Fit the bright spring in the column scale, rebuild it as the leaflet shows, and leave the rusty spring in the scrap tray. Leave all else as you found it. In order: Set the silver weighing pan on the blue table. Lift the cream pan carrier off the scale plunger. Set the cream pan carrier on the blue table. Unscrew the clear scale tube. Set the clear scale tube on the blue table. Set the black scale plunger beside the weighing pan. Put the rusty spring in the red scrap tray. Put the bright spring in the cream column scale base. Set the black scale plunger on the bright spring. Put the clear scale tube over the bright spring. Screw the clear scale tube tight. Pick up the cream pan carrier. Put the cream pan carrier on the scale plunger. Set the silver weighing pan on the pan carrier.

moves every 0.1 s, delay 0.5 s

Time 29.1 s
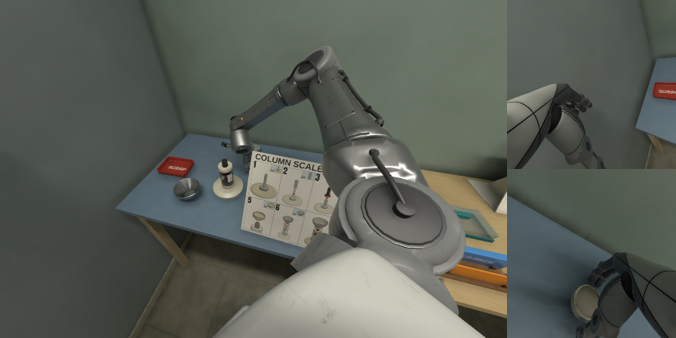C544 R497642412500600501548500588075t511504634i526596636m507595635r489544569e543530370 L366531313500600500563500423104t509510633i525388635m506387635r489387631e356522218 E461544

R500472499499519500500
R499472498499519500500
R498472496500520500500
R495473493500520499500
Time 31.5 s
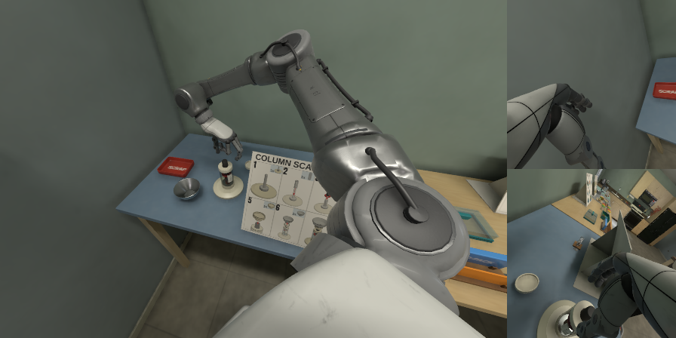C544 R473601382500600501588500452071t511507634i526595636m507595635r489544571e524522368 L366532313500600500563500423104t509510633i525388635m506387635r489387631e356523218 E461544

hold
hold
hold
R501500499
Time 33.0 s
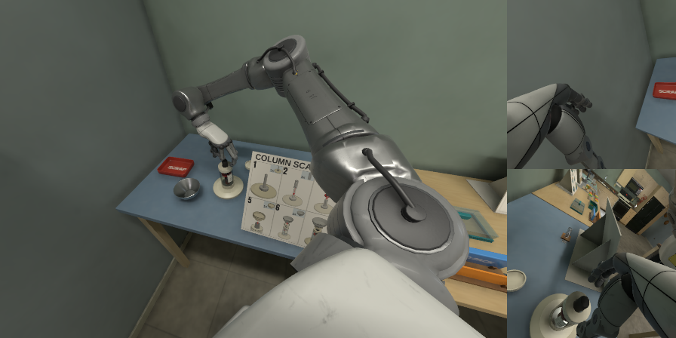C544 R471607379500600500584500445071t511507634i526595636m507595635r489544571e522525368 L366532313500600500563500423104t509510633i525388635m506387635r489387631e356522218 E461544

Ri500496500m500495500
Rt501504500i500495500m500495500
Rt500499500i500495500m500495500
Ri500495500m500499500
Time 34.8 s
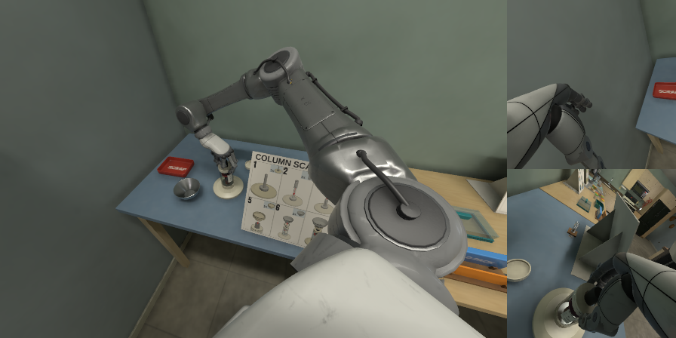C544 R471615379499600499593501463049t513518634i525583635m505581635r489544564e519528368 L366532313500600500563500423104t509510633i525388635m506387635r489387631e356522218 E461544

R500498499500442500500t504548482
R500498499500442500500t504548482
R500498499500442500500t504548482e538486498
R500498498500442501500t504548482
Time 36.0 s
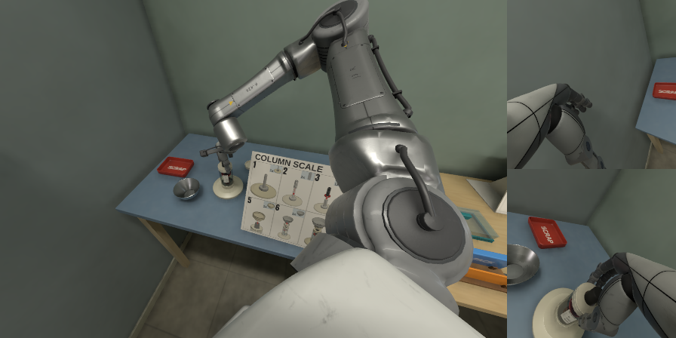C544 R470615379501600500447500585049t513518634i525583635m506582635r489546560e552508363 L366532313500600500563500422104t509510633i525388635m506387635r489387631e356523218 E461544

R501499498499487500500t500498500i500502500m500501500
R500499498499487500500t499494500i500506500m501505500r500499503
R500499498500487501500t499493500i500510500m501509500r500499506e496499500
R500499500500490501500t499496500i500507500m501508500r500499507e508510503
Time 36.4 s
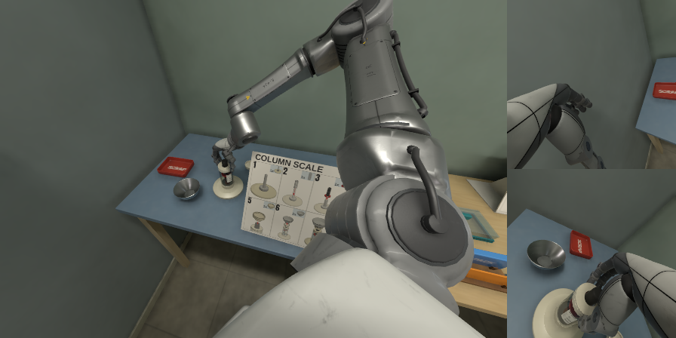C544 R471615379500600501420500561053t513516634i525586635m506585635r489546560e556506362 L366532313500600500563500423104t509510633i525388635m506387635r489387631e356523218 E461544

R502500500t500499500i500501500m500502500r500499506e509512504
Rt500501500i500497500m500498500r500499505e503507503
R500500497500501501500i500497500m500497500r500499503e501506502
R500501496500504500500i500497500m500498500r500499502e494500501
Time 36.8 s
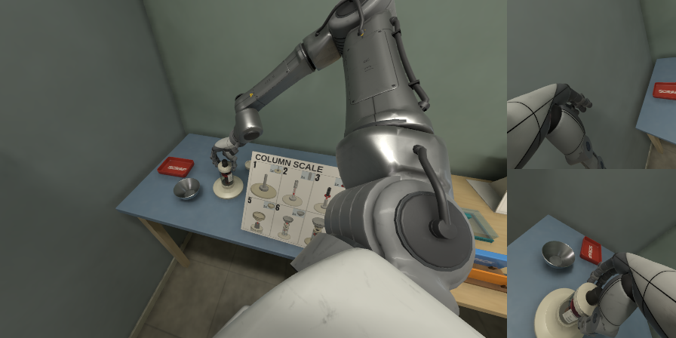C544 R470615379501600500410501544062t512512634i525591635m506589635r489546562e553502360 L366532313500600500563500423104t509510633i525388635m506387635r489387631e356523218 E461544

R500500496500509500500e486493499
R500499498500513500500e493498501
R500499499500515499500
R501499499500515499500
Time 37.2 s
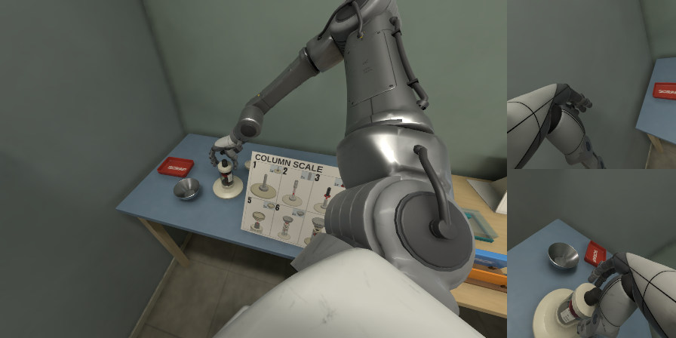C544 R470615379500600500408500538067t512510634i525593635m507593635r489544570e555504361 L366532313500600500563500423104t509510633i525388635m506387635r489387631e356523218 E461544

R501498500501515500500e505514505
R500499499501514500500
R500499499501514499500
R500499499500524499500
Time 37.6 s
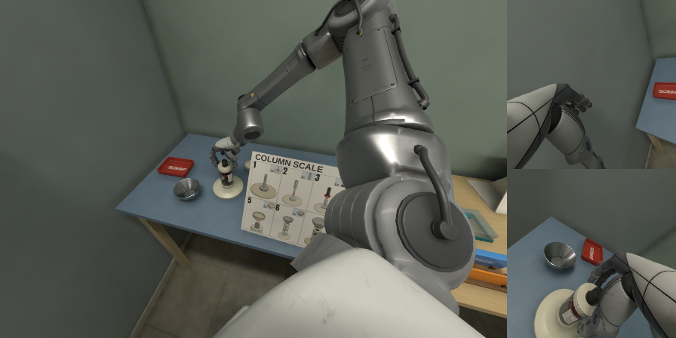C544 R471615379499600499413500550065t512510634i525591635m507592635r489543571e555504361 L366532313500600500563500423104t509510633i525388635m506387635r489387631e356523218 E461544

R500499498500540500500
R499499498501552500500e457507508
R499499499501557499500
R499499499500558499500
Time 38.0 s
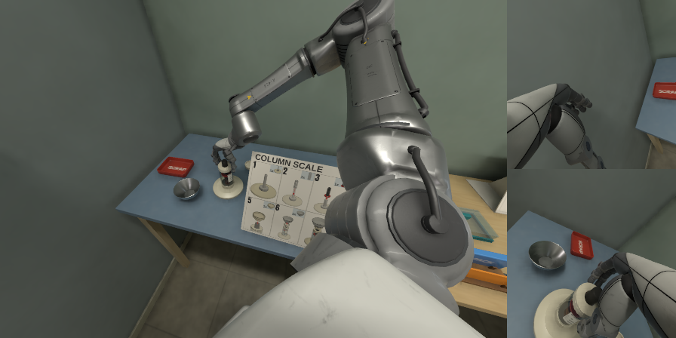C544 R470615379499600499426500567065t512510634i525591635m507592635r489543571e556508363 L366532313500600500563500423104t509510633i525388635m506387635r489387631e356523218 E461544

R500500498500558499500e447510503
R501500498500558498500
R501500498500558498500
R501500498499558499500e464518500
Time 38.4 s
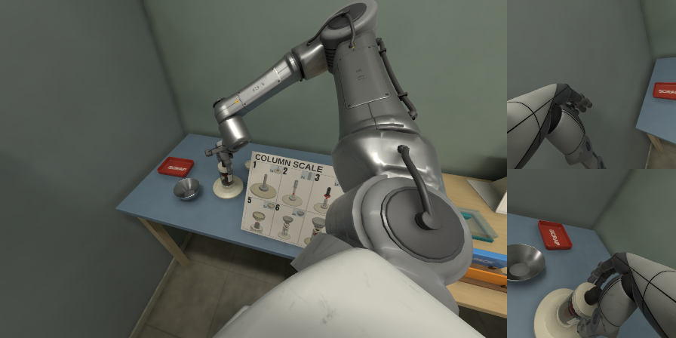C544 R470615379499600499476500597065t512510634i525591635m507592635r489543571e543511365 L366532313500600500563500423104t509510633i525388635m506387635r489387631e356523218 E461544

R500500499499558499500
R500499499499557499500e478520501
R501500499499557500500
R501500499500558500500t501504500i500496500m500497500
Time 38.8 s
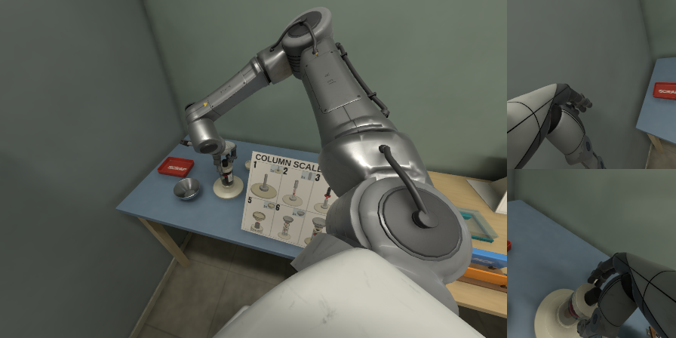C544 R471615379499600500555501584065t512510634i525591635m507592635r489543571e526516367 L366532313500600500563500423104t509510633i525388635m506387635r489387631e356523218 E461544

R501500500499558500500t501506500i500495500m500495500
R500500500499546501500i500495500m500495500
R501500500499524501500t500500501i500495500m500495500
R501499499500508501500t500499500i500495500m500495500
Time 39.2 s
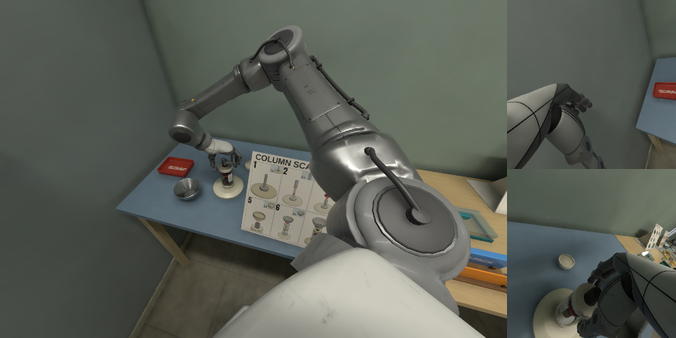C544 R471615379500600500599500516065t512510634i525591635m507591635r489543571e518523367 L366532313500600500563500423104t509510633i525388635m506387635r489387631e356523218 E461544

Ri500495500m500495500
R500499499500488501500i500501500m500495500e491497498
R500499499500466500500t501509499i500496499m500496499
R499499499500449500500t502529495i499487497m500488496r500501498
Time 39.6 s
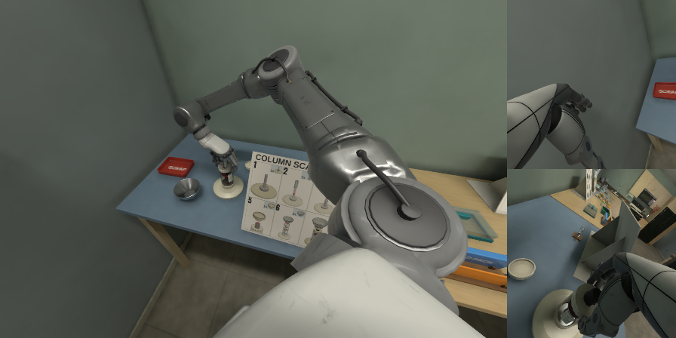C544 R471615379500600500586500448055t513514634i525586635m507586635r489543571e520530369 L366532313500600500563500423104t509510633i525388635m506387635r489387631e356523217 E461544

R499499499500442500500t504544488i498478495m499480493r500500497e492480494
R500498499500441500500t505548484i497475494m499477491r500500497
R500498499501441500500t505548483i497473493m499475491r500500497
R500498499501441500500t505547483m500475491r500500497
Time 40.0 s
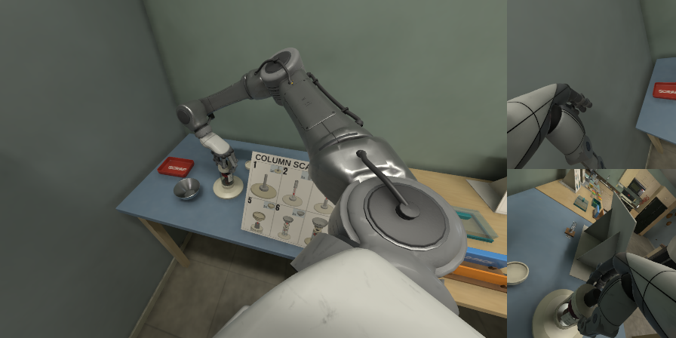C544 R471615379500600500590500456054t512513634i525584635m507582635r489543571e519528368 L366532313500600500563500423104t509510633i525388635m506387635r489387631e356523218 E461544

R500498499501441500500t505547483i498472493r500500497e520479497
R500498499500441500500t505547483r500501497
R500498499500441500500t504547483r500501497
R499498499500441500500t504547483r500501497e541487498
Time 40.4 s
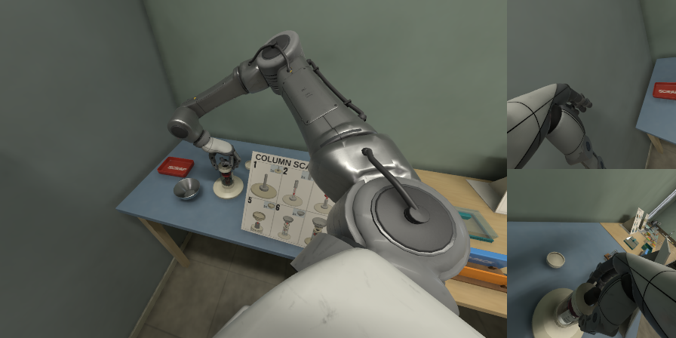C544 R471615379500600499594501534049t513517634i525583635m506582635r489544568e520519366 L366532313500600500563500423104t509510633i525388635m506387635r489387631e356523218 E461544

R499498498501441501500t504547483
R499498498500441501500t504547483r500501498
R500498497500441501500t504547483e547497494
R500498497500450501500t501525495i498486498m500487497
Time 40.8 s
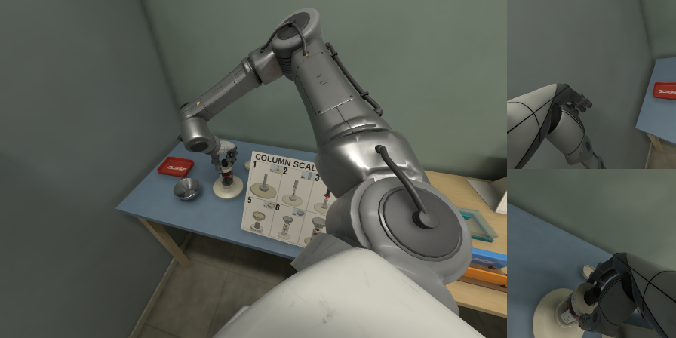C544 R471615379500600499538501593048t513518634i527583635m507582635r489544564e532511366 L366532313500600500563500423104t509510633i525388635m506387635r489387631e356522218 E461544

R500498497500467501500t500499500i500499500m500499500r500499501
R500498497500480501500i501500500m500500499
R500499496500485501500i500500499m500500499
R500499497499486501500t500500499i500500499
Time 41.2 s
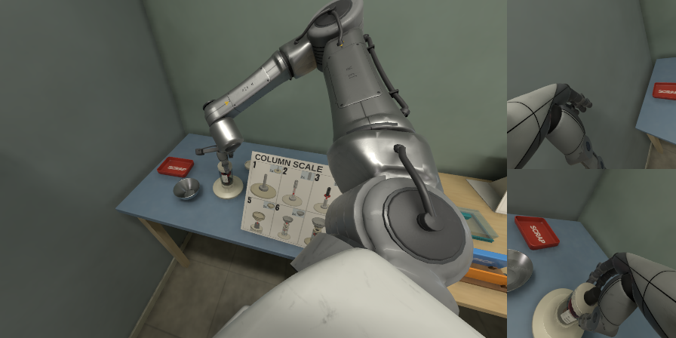C544 R470614379501600499456501590048t513518634i526583635m507582635r489546561e551508363 L366532313500600500563500422104t509510633i525388635m506387635r489387631e356523218 E461544

R501499497499485500500m500499500
R501499498499485500500t499496500i500504501m500503500r500500501
R501499498500486500500t499493500i499508501m501507500r500499505
R500499500500491501500i499509501m501509500r500499506
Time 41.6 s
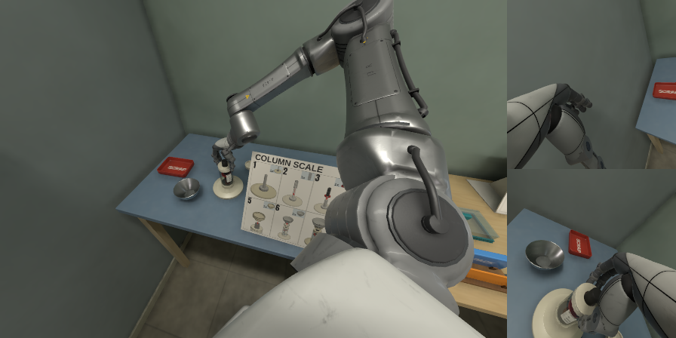C544 R471614379500600500421500561053t513515634i527585635m506584635r489545561e557507362 L366532313500600500563500423104t509510633i525388635m506387635r489387631e356523218 E461544

Rt500498500i499504500m500505500r500499506
R501500499500500501500i500499500m500499500r500500505
Rt500501501i500497500e497501501
R500500496500505500500i500497500e489494499
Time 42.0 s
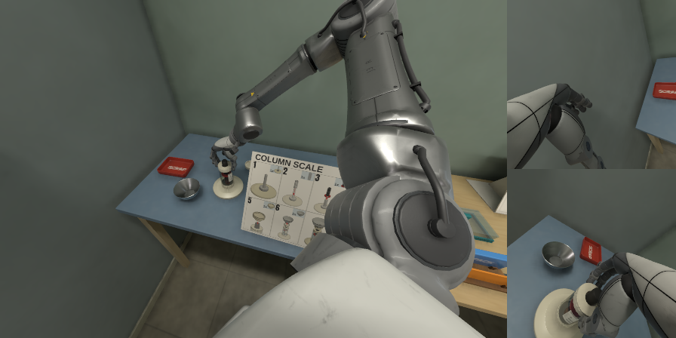C544 R471614379501600500410501543059t512513633i527588635m506588635r489545562e555503361 L366532313500600500563500423104t509510633i525388635m506387635r489387631e356523218 E461544

R501500496499511500500e487494499
R500499497500515500500t500501500e495502502
R500499499501517500500e505513505
R500499500501517499500e507516506
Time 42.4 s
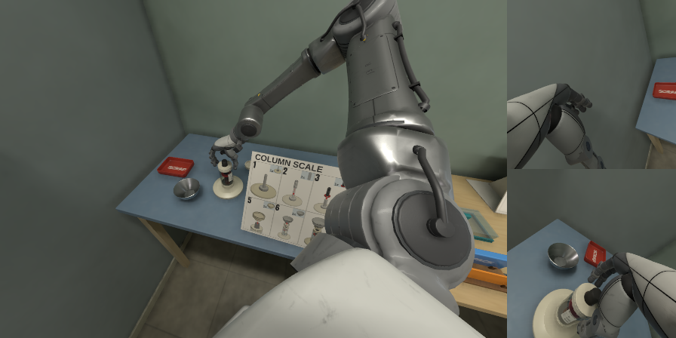C544 R470614379500600500408500538067t512510634i526593636m507592635r489544571e556505361 L366532313500600500563500423104t509510633i525388635m506387635r489387631e356523218 E461544

R500499500500517499500e504516506
R500499500500516500500
R500499499501525500500
R500499498501541499500
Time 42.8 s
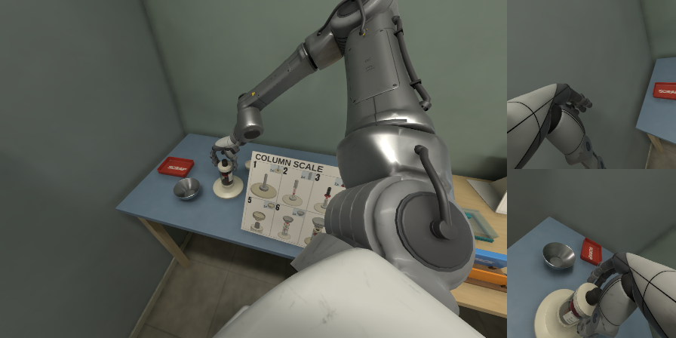C544 R471614379499600499415500552065t512510634i526591636m507591635r489544571e556505362 L366532313500600500563500423104t509510633i525388635m506387635r489387631e356523218 E461544

R500499498501553499500e456506509
R499499498500557499500
R499499499501557499500
R500499499501558499500e445510503
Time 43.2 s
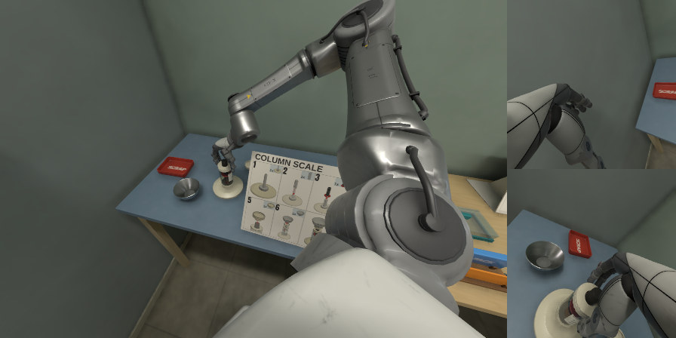C544 R470614379499600499430500571064t512511634i526591636m507591635r489544571e557510363 L366531313500600500563500423104t509510633i525388635m506387635r489387631e356522218 E461544

R501500498500558499500
R501499498500558499500e456514500
R501500499499558499500e462515499
R500500499499558499500
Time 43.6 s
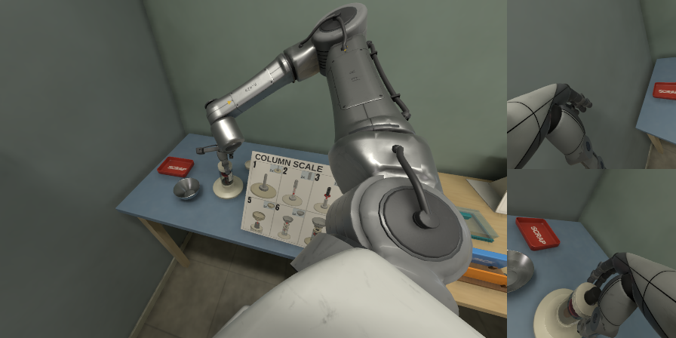C544 R470614379499600499496501600064t512511634i526591636m507591635r489544571e540513366 L366532313500600500563500423104t509510633i525388635m506387635r489387631e356522218 E461544

R500500499499558499500
R501499499499557499500
R501500500499557500500t500503500i500497500m500497500
R501500500499558500500t501504500i500496500m500495500e501521504
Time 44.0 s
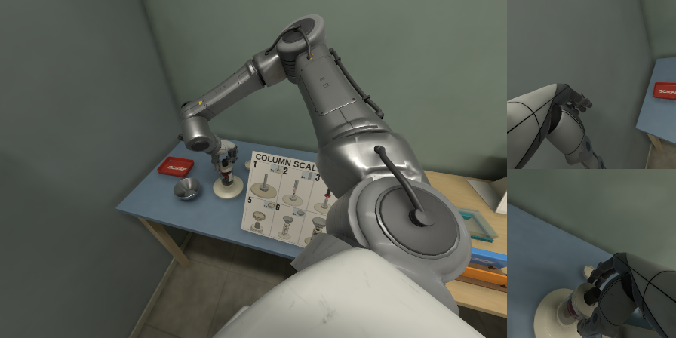C544 R471614379499600500571501570064t512511634i526591636m507591635r489544571e523517367 L366532313500600500563500423104t509510633i525388635m506387635r489387631e356522218 E461544

R501500500500546500500t501504500i500496500m500495500
R501499500500525501500t501504500i500495500m500495500
Rt501504500i500495500m500495500
Rt500499500i500495500m500495500
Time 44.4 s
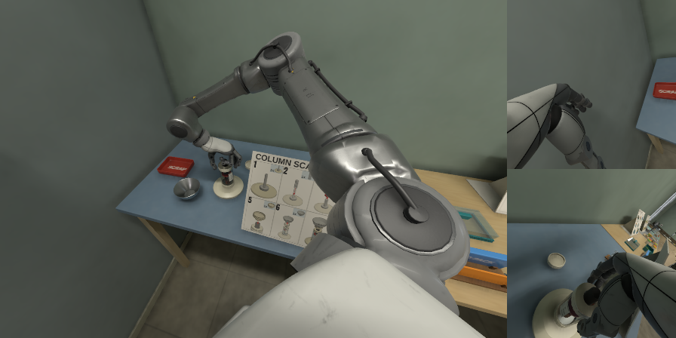C544 R471614379500600500600500496064t512511634i526591636m507591635r489544571e519526368 L366532313500600500563500423104t509510633i525388635m506387635r489387631e356522218 E461544

Rt500501500i500499500m500499500
Rt501520497i499491498m499492498r500500499
R500500499500500500500t504539490i498482496m499484495r500500497
Rt505550483i498475494m499477492
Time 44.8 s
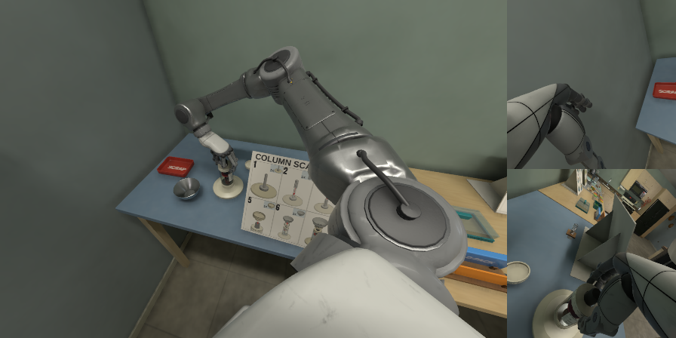C544 R471614379500600500584500446054t513515634i526585636m507585635r489544571e521530369 L366531313500600500563500423104t509510633i525388635m506387635r489387631e356522218 E461544

R501499499500501500500t505548483r500500497
R501499499500489500500t505549482i497473493m500475491r500500497
R502499499500466500500t505549482r500500497
R501499499500448500500t505548482r500500497
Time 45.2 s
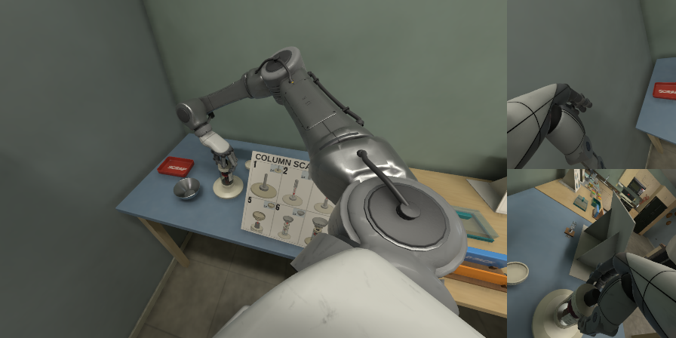C544 R471614379499600500584501446051t513516634i526583635m507583635r489544570e521530369 L366531313500600500563500423104t509510633i525388635m506387635r489387631e356522218 E461544

R501499499501443500500t505549482r500501497
R501498499501442500500t505549482r500501497
R501499500501442500500t505549482e506478496
R501499500500442499500t505549482r500501498
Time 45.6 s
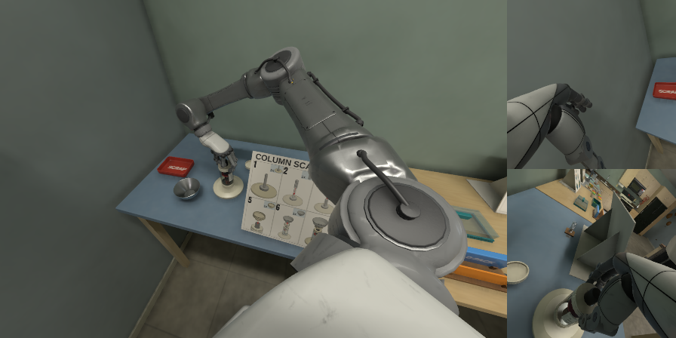C544 R470614379499600500590500456049t513518634i526583635m507583635r489544566e519528368 L366531313500600500563500423104t509510633i525388635m506387635r489387631e356522218 E461544

R500498499500442500500t505549482
R500499499501442500500t505549482r500501499
R500499499501442501500t505548482r500501499e536485498
R500498499500442500500t505549482
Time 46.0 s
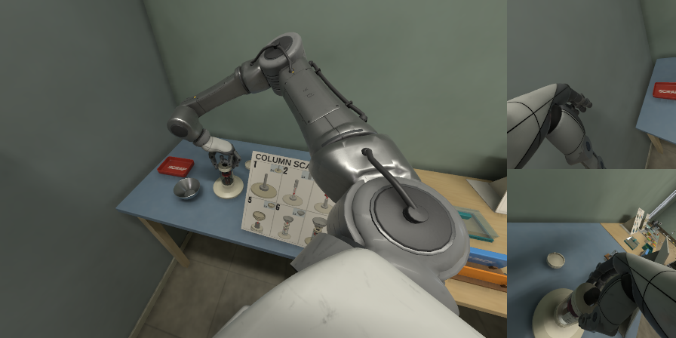C544 R471614379499600500594501535049t513518634i527583635m508583635r489545562e521519367 L366531313500600500563500423104t509510633i525388635m506387635r489387631e356522218 E461544

R500498498500442500500t505549482
R500499498500442501500t505548482e551497496
R500499498500442501500t505549482
R500499497500451501500t502526495i498486498m499487497
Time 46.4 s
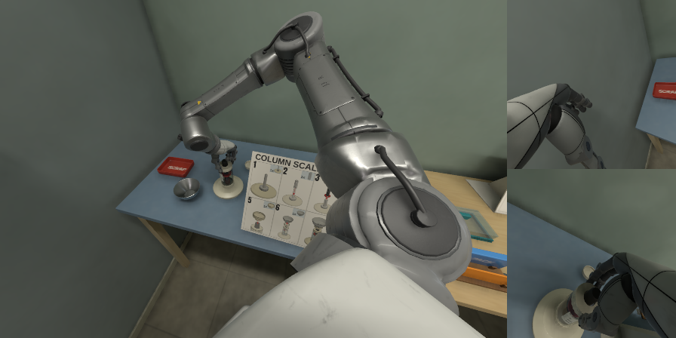C544 R471614379500600500537500593049t513518634i526583635m507583635r489546561e533512366 L366532313500600500563500423104t509510633i525388635m506387635r489387631e356523218 E461544

R500499497500466501500t500499500i500499500m500499500e518496495
R500499497499477501500i501500500m501500500
R500499497499481501500i501500500m501500500
R501499497499481501500t500500499i500500499
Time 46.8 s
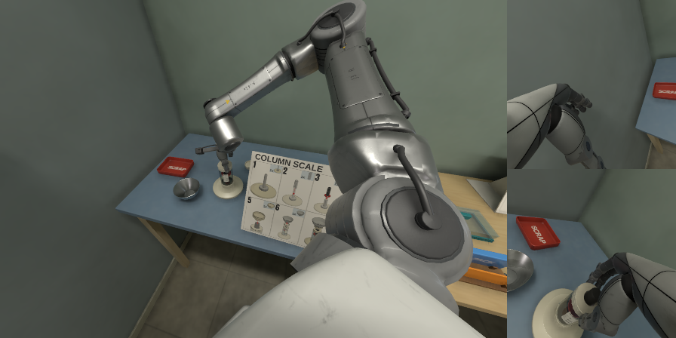C544 R470614379501600500446501584049t513518634i526583635m507583635r489546560e553510364 L366532313500600500563500422104t509510633i525388635m506387635r489387631e356523218 E461544

R501499498499481501500i499500500m500500499
R500499500499486501500t499496500i499504500m500503499r500500501
Rt499493500i499508500m500506499r500498505e505510503
Ri499508500m499508500r500497507e504510503
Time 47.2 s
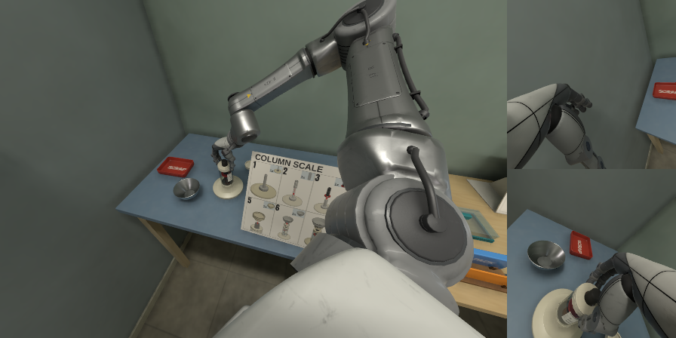C544 R471614379501600501419500558053t513516634i527585636m507585636r489546560e559507362 L366532313500600500563500423104t509510633i525388635m506387635r489387631e356523218 E461544

R500500499500502500500t500498500i500503500m499504500r500497507e502507503
R501500498500506500500i500499500m500500501r500499506e497502502
R501500497500514500500i500497500m500498501
R500499498500520500500m500497500e486494500
